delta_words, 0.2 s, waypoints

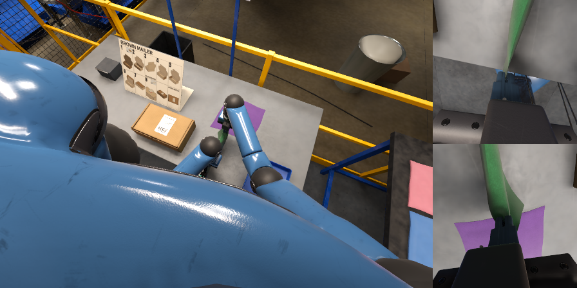R 50 765 412, -8 100 3, -90 -9 42, 2. L -37 764 230, -8 100 4, 90 9 -42, 2. Base. Camera 896, 0 92 40, 100 0 0

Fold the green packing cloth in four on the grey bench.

R right 5 down 4 near 2 tipaway 0 close 2 L right 6 down 5 near 2 tipaway 0 close 2 B500500500
